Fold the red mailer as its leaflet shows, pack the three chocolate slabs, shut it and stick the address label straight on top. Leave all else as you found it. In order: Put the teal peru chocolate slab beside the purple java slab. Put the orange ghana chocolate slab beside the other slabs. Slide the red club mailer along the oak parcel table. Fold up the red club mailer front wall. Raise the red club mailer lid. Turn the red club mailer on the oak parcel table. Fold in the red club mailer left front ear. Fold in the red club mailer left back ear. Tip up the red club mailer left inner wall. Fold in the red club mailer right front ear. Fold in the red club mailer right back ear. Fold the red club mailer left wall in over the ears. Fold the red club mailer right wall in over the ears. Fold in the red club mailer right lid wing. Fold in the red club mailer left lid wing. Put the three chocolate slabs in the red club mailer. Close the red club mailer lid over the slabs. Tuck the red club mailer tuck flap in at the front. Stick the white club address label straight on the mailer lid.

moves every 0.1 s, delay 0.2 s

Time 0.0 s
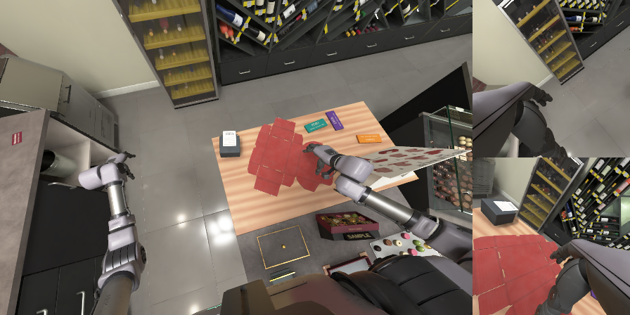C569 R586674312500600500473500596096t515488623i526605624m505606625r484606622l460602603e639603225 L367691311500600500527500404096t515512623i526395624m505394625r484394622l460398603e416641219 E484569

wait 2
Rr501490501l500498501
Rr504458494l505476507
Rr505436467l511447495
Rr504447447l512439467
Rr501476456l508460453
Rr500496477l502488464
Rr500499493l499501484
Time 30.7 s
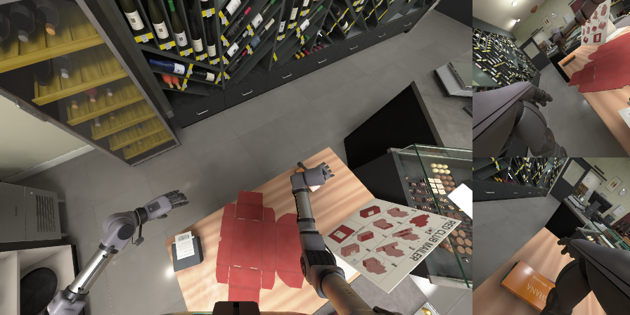C566 R600707314501600500585499552096t516463607i530640600m505633613r481635605l455623584e564653221 L428691270520597514421524444096t515512623i526395624m505394625r484394622l460398603e382624177 E500566

Rm500506497r499505496
Rm500506497
Rm500506497r500501499
Rm500505497
Rm500505496r500501498
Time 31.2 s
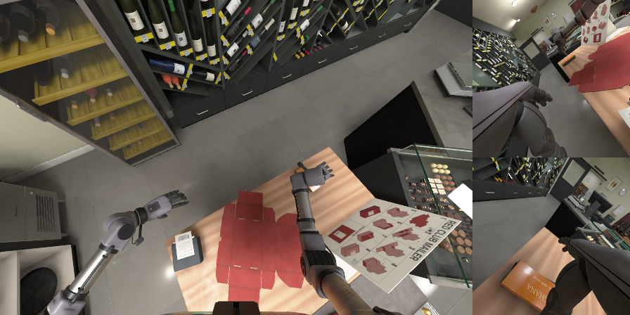C566 R600707314501600500585499552096t516463607i530643597m505642610r480645598l455623584e564653221 L428691270520597514421524444096t515512623i526395624m505394625r484394622l460398603e382624177 E500566

Rm500505496r500503495 Lt517491502i501493497m500497500
Rm500505496 Lt548461497i502480490m500484497r499492498l500498499
Rm500504497 Lt560431479i503471482m500471491r498479491l499493496
Rm500502498 Lt539411459i504469476m500462481r497474486l497486489
Lt500419455m500470481r497473481l497485487
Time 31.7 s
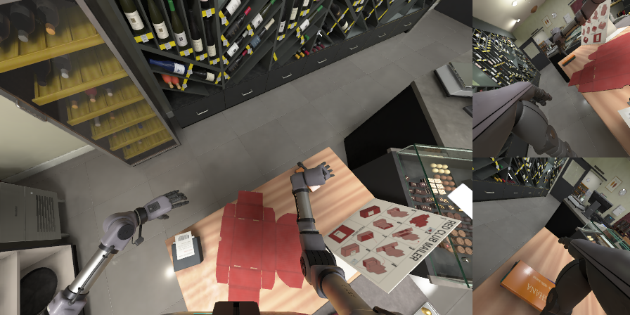C566 R600707314501600500585499552096t516463607i530643597m505651604r480644599l455623584e564653221 L428691270520597514421524444096t534502625i527389622m505389625r484392621l460398603e382624177 E500566

Lm500484488r498482486l497486486
Lt481477487m500492493r499489490
Lt491493497i500496495r499495495
R499500500500499500500 Lt493495498
R497501499500493500500
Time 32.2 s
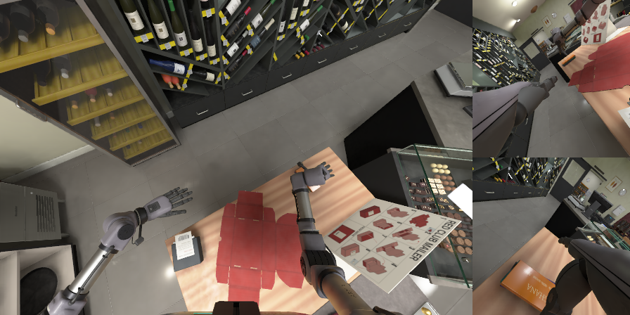C566 R600707314501600500585499552096t516463607i530643597m505653602r480644599l455623584e564653221 L428691270520597514421524444031t563401576i530360601m505348604r480357600l457382590e382624177 E500566

R493502498500486500500
R492503497500483500500 Lr500500499
R492503498500482500500
R492503498499482500500 Lr500500499
R492502498499483500500
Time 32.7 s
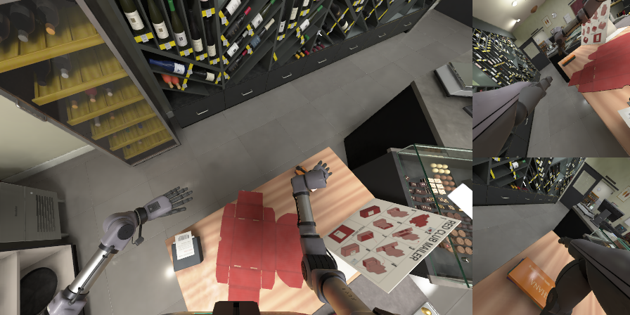C566 R598708314501600500575499566096t516463607i530643597m505653602r480644599l455623584e565654217 L428691270520597514421524444028t556396574i530360601m505346602r480355598l456381589e382624177 E500566

R491502498500483500500 Lr500500501
R492502498500482500500
R492503497500482500500
R492502498500483500500 Lr500501500
R491503498500483501500
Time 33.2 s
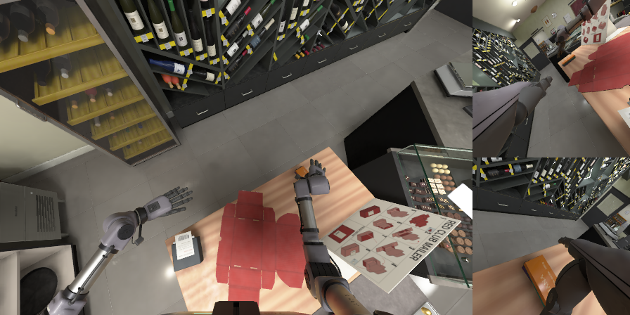C566 R593709313501600499549500587096t516463607i530643597m505653602r480644599l455623584e567654212 L428691270520597514420524444028t556396574i530360601m505346602r480355597l456381589e382624177 E500566

R492503498499483500500
R492503498499483500500
R492502498500482500500
R492502498500482500500
R492502498499482500500
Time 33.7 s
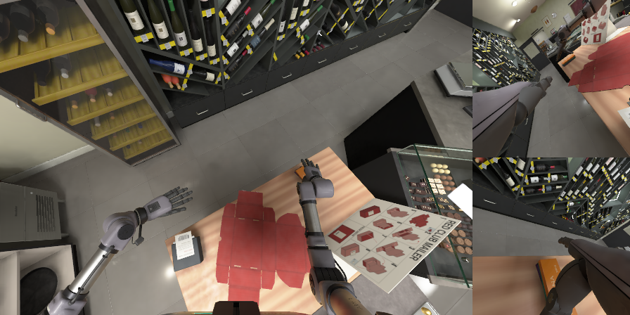C566 R589711312502600499518501598096t516463607i530643597m505653602r480644599l455623584e570654209 L428691270520597514421524444028t556396574i530360601m505346602r480356597l456381589e382624177 E500566

R492502498499482500500
R492502498500483501500
R491503497500483501500
R492503498499483500500
R492502498499482500500
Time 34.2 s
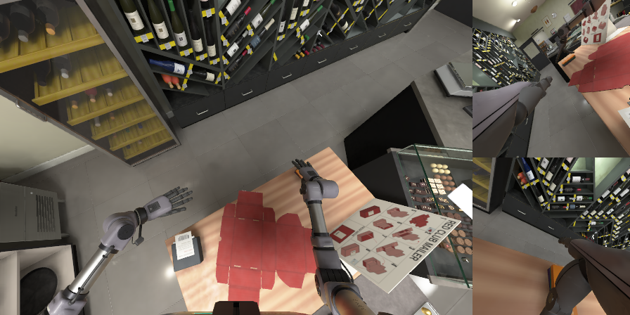C566 R584712310503600499484501599096t516463607i530643597m505653602r480644599l455623584e574653208 L428691270520597514421524444028t556396574i530360601m505346602r480356597l456381589e382624177 E500566

R492502498500482500500
R492503497500483500500
R491503498499483500500
R492502499499483500500
R492502499499482500500
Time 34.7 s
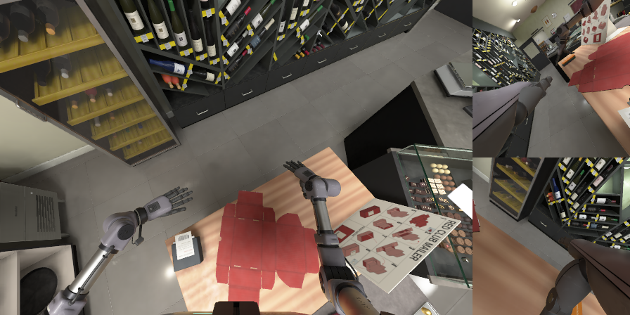C566 R580713309504600499453502588096t516463607i530643597m505653602r480644599l455623584e577652211 L428691270520597514421524444028t556396574i530360601m505346602r480356597l456381589e382624177 E500566

R492503497499482500500
R491503498500483501500
R492502498500483500500
R492502498499483500500
R491502498499482500500
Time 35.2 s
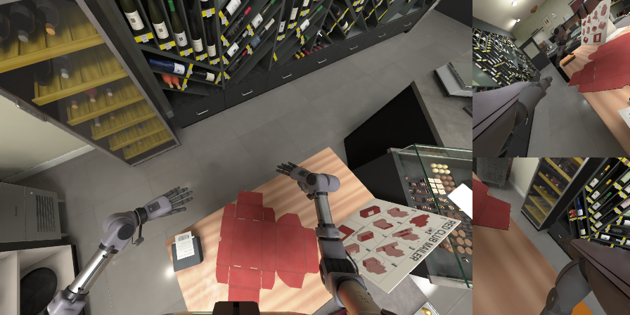C566 R575715308504600500426503568096t516463607i530643597m505653602r480644599l455623584e578651216 L428691270520597514421524444028t556396574i530360601m505346602r480356597l456381589e382624177 E500566

R491503498499483500500
R492503498499483500500
R492502498499483500500
R492502498499482500500
R491502498499482500500
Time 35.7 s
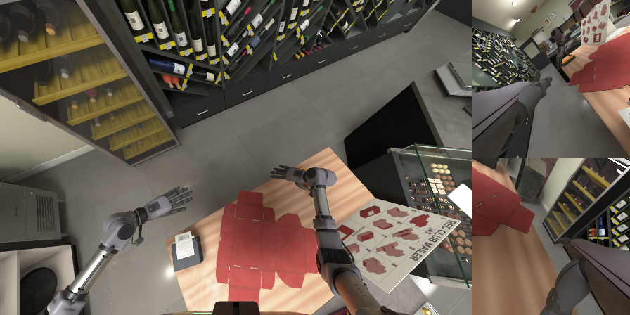C566 R571716307504600500408504540096t516463607i530643597m505653602r480644599l455623584e576650223 L428691270520597514420524444028t556396574i530360601m505346602r480356597l456381589e382624177 E500566

R491503498500482500500
R492503498500483500500
R492503497499483500500
R492502498499484499500
R495501499500490500500
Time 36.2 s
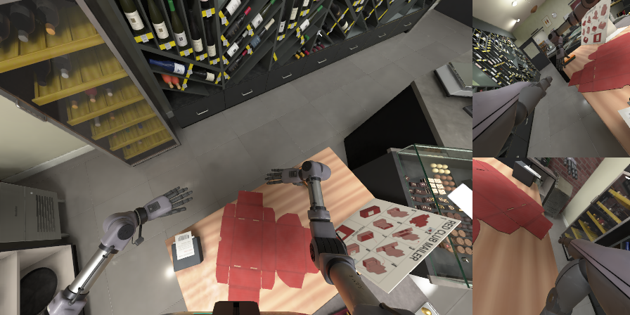C566 R566718306504600501400504507096t516463607i530643597m505653602r480644599l455623584e572649231 L428691270520597514421524444028t556396574i530360601m505346602r480356597l456381589e382624177 E500566

hold
hold
hold
B499501499
B497505494
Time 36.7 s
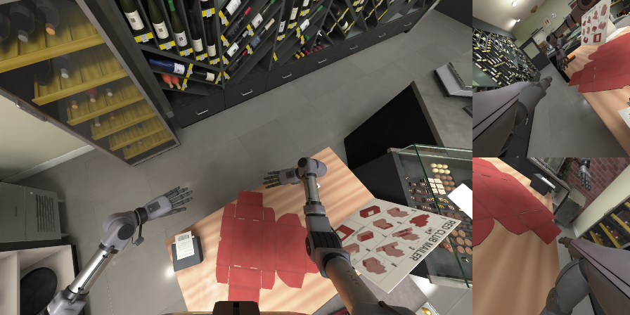C566 R564718305504600501400504492096t516463607i530643597m505653602r480644599l455623584e569648235 L428691270520597514421524444028t556396574i530360601m505346602r480356597l456381589e382624177 E500566

B493512483
B488521471
B483531459
B480539448
B477546439
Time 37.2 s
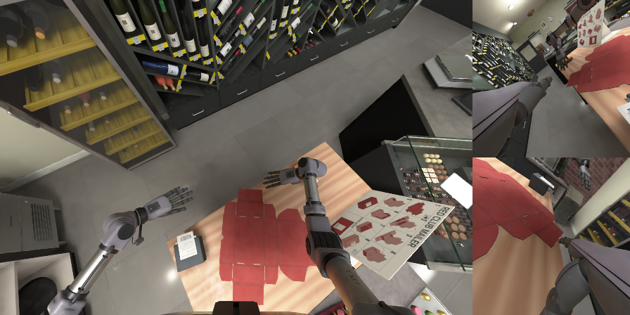C566 R564718305504600501400504492096t516463607i530643597m505653602r480644599l455623584e570648237 L428691270520597514421524444028t556396574i530360601m505346602r480356597l456381589e384624176 E500566

B474551432
B472554428
B471557424
B471560421
B472558424
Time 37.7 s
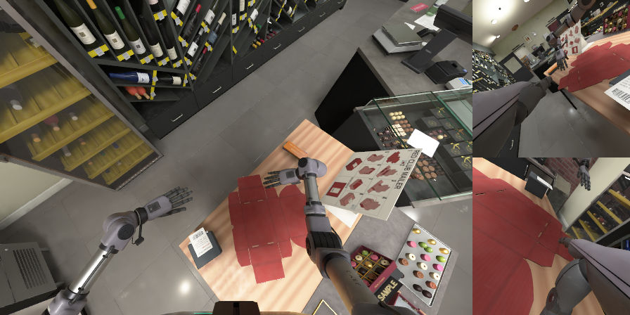C566 R564718305504600501400504492096t516463607i530643597m505653602r480644599l455623584e571648239 L429691270520597514420524444028t556396574i530360601m505346602r480356597l456381589e386624175 E500566

B473556425
B475551432
B477546438
B479540446
B483532457
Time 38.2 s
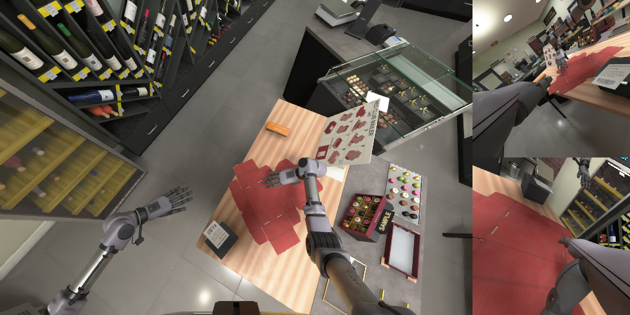C566 R564718305504600501400504492096t516463607i530643597m505653602r480644599l455623584e571648238 L428691270520597514420524444028t556396574i530360601m505346602r480356597l456381589e385624175 E500566

B487524467
B492514480
B496506492
hold
hold
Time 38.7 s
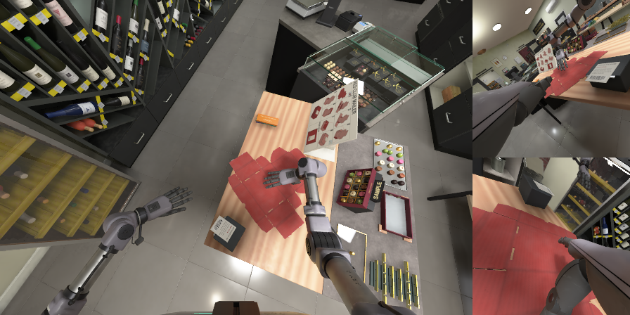C566 R564718305504600501400504492096t516463607i530643597m505653602r480644599l455623584e569648235 L428691270520597514420524444028t556396574i530360601m505346602r480356597l456381589e383624177 E500566

hold
hold
hold
L507511517500500503500
L514522534501500505500
L520526544501501506500
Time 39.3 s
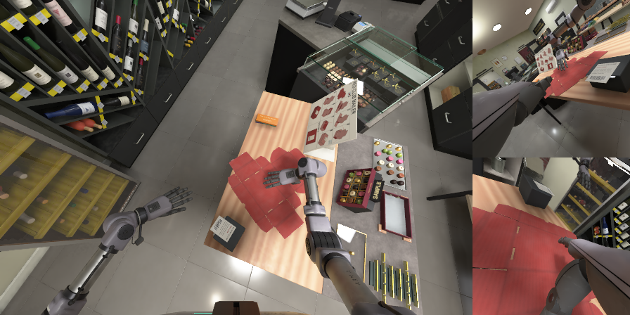C566 R564718305504600501400504492096t516463607i530643597m505653602r480644599l455623584e569648235 L428691270520597514420524444028t556396574i530360601m505346602r480356597l456381589e382624177 E500566

L516524544501501506500
L514523544501501506500
L514524543501501506500
L515524544501501507500
L514522541501501507500
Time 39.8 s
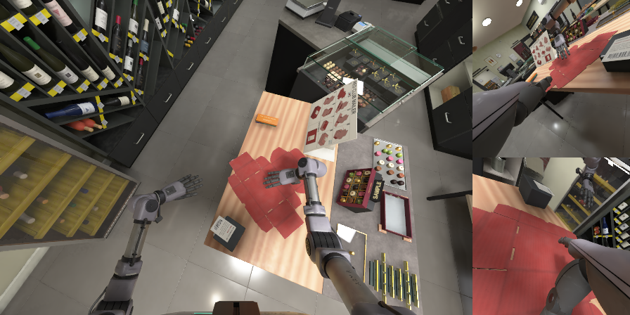C566 R564718305504600501400504492096t516463607i530643597m505653602r480644599l455623584e569648235 L436704291510598515418517446028t556396574i530360601m505346602r480356597l456381589e414649193 E500566

L509513525
hold
hold
hold
R500514501
